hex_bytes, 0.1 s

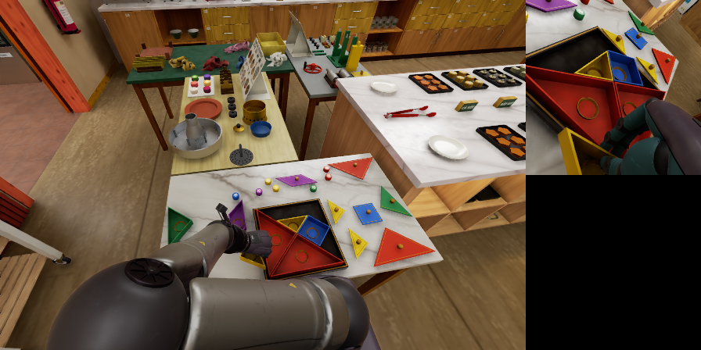R -17 718 282, -4 100 -2, 93 5 35, 0, tips 15 39 124, 24 53 125, 6 55 125, -10 41 58, -21 40 53. Base. Camera 825, 0 76 65, 100 0 0

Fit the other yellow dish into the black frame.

7CC91D7F27F681982CFFF800800800800800800800800800800800800800800800800800800
